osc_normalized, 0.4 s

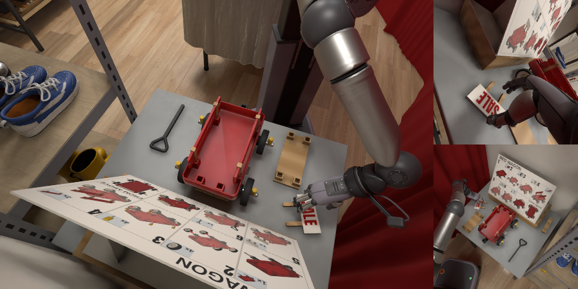R 595 -173 58, 1 0 -100, -4 -100 0, 60, tips 12 3 105, 20 75 106, 5 76 105, -8 34 56. Base. Camera 761 -415 653, -51 3 -86, 7 100 0

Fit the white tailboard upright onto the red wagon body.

[0.004, -0.004, -0.057, 0.000, 0.000, 0.000, -0.27, -0.001, 0.027, 0.000, 0.000, -0.026, 0.000, 0.000, -0.035, -0.001, 0.000, 0.000, 0.000, 0.000, 0.000, 0.000]
